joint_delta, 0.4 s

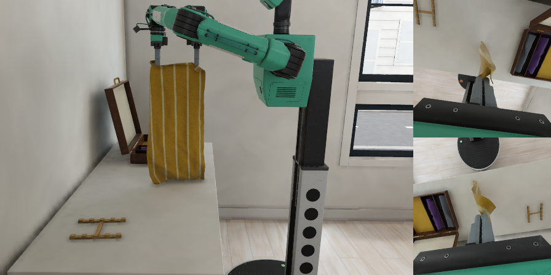R joints 107 24 -78 115 -68 100 -86, 426 -31 591, 0 1 -100, -1 100 1, 2. L joints 109 12 -89 80 107 -97 -111, 601 -25 588, 1 -1 -100, 0 -100 1, 2. Torso joints 898. Base. Camera 405 1667 686, -2 -97 -25, -100 1 2

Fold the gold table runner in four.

R496501495504494495501501 L495502498504496505501501 T522 B500500500
